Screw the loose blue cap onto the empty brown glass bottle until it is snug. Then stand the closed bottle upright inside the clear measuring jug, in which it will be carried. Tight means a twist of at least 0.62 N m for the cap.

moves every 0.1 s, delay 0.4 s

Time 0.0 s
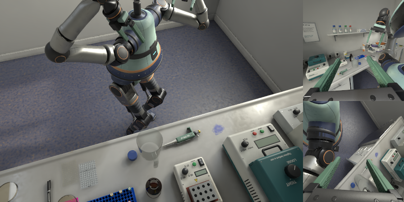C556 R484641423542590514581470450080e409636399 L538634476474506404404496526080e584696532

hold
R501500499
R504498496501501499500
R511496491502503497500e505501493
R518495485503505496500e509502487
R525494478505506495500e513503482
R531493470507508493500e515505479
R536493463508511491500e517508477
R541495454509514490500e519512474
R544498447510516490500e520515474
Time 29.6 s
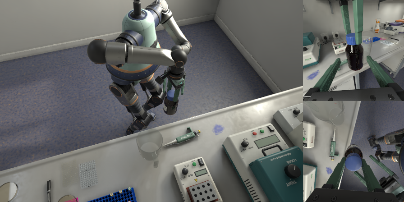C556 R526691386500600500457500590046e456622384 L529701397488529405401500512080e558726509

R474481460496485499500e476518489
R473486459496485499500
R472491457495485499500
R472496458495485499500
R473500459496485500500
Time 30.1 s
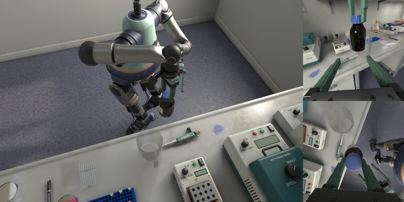C556 R518676373502600497446503584046e446625383 L530701400488529405401500512080e559726510

R475504461496486500500
R482506472496490500500e489520492
R490507484497493500500
R496504494
R499501498
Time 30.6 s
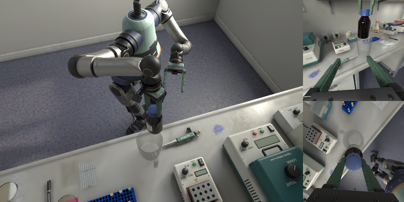C556 R503673350506599491425511565046e435636378 L529701399488529405401500513080e559726510

hold
hold
hold
R501505501
R502513500501500501500
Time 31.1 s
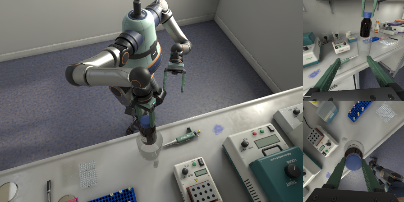C556 R497676342508599488418513556046e432643375 L529701399488529405401500512080e559726510

R503525498502500502500
R503535497504500502500
R503540496505500502500
R503543495505500503500
R503543495504500504500
R503542496504500503500
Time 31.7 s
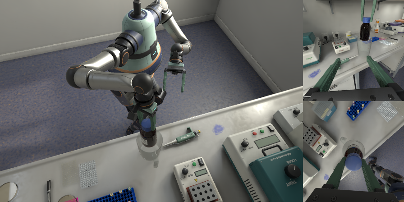C556 R498684341506599490418510556046e432645374 L529701399488529405401500512080e559726510

R501537498503500501500
R500532499502500501500e501514495
R500523500
R501514500
R500506500
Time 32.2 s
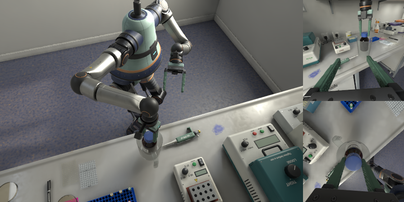C556 R500707339500600499418501557046e435650370 L530701399488529405401500512080e559726510

R500504500
hold
hold
R500505500500500500516
hold
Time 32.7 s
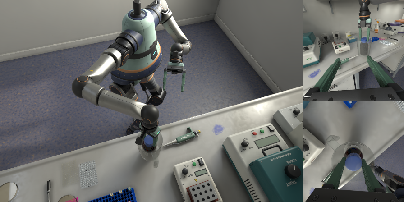C556 R500715339500600500418500557046e436655369 L529700400488529405401500512080e559726510

hold
hold
R500498500
R500494500
R500487500
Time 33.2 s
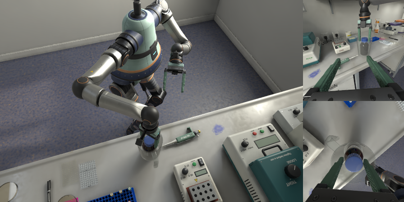C556 R500717339500600500418500557062e436655369 L529701399488529405401500512080e559726510

R500476501
R500467503
R498464507
R496465509
R495474509
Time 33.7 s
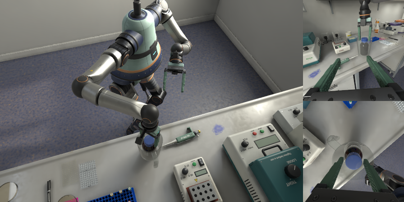C556 R500713339500600500418500557062e436654369 L529701399488529405401500512080e559726510

R497485507
R498494504
hold
hold
hold
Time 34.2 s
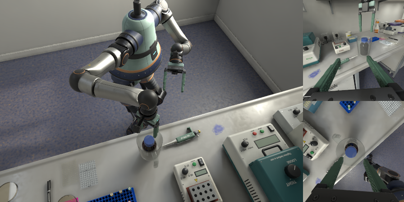C556 R498696343500600500418500557062e435648372 L529701400488529405401500512080e559726510

hold
hold
hold
hold
hold
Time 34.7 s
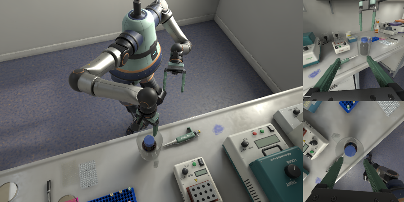C556 R498695343500600500418500557062e434648372 L529701399488529405401500512080e559726510

hold
hold
hold
hold
hold
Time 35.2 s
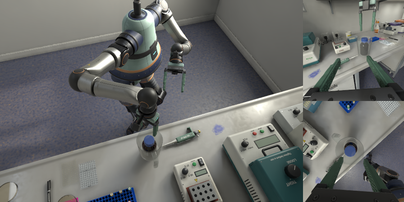C556 R498695343500600500418500557062e434648372 L529701399488529405401500512080e559726510

done
